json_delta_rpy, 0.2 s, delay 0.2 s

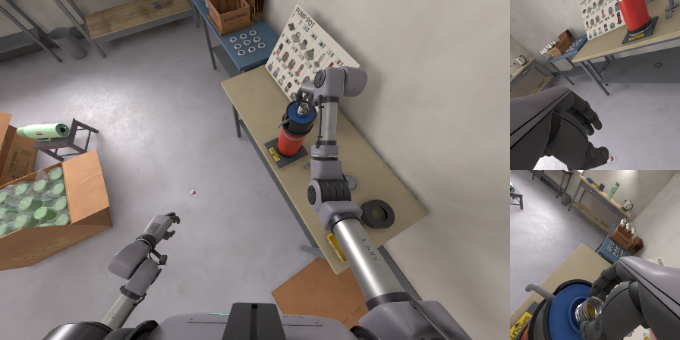R 696 -184 369, -1 1 -100, 87 49 0, 36, tips 15 21 125, 23 72 126, 5 73 125, -12 43 56, -28 40 51. L 230 340 173, 0 0 -100, -99 15 0, 26, tips 15 -26 124, 22 -67 125, 5 -68 125, -11 -40 66, -27 -38 60. Base. Camera 215 1 924, 35 1 -94, 2 -100 0

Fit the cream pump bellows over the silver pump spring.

{"right": {"position": {"x": -0.5, "y": 0.0, "z": 8.3}, "grip": 0.43, "thumb": {"thumb_x": 0.9, "thumb_y": 0.4, "thumb_z": 0.0}, "middle": {"middle_x": 0.0, "middle_y": -1.3, "middle_z": 0.0}, "ring": {"ring_x": 0.2, "ring_y": -0.9, "ring_z": 4.8}, "little": {"little_x": 0.3, "little_y": -0.8, "little_z": 4.0}}}
